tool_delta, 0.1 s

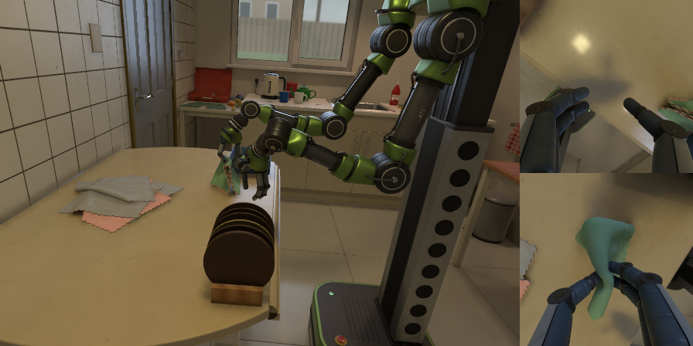R -97 449 1247, -2 100 -1, 96 3 29, 1, tips 0 -10 146, 12 9 147, -12 9 147. L 2 436 958, -8 99 11, -61 -14 78, 48, tips 0 33 145, 12 -32 147, -12 -32 147. Base. Camera 1342, 2 36 93, 100 -6 0

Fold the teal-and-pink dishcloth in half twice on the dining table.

R519496476502499502499t500527484i500478489m500479489 L500500500500500500501t500500500i500500500m500500500 B500500500
